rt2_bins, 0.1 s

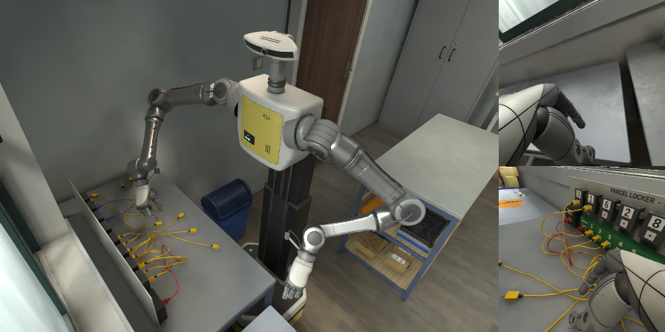R 456 -292 89, -36 33 -87, 79 60 -11, 17, tips 15 27 134, 16 74 135, 7 47 80, -11 44 71. L 301 369 117, 9 -15 -98, -86 -50 0, 18, tips 15 -27 135, 16 -75 136, 7 -47 80, -11 -43 72. Base. Camera 845 702 1146, -55 -57 -61, -74 67 4

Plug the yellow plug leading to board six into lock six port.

0 123 129 128 128 128 143 211 128 128 128 128 128 128 128 128 128 128 128 128 128 128 128 128 128 128 211 128 128 128 128 128 128 128 128 128 128 128 128 128 128 128
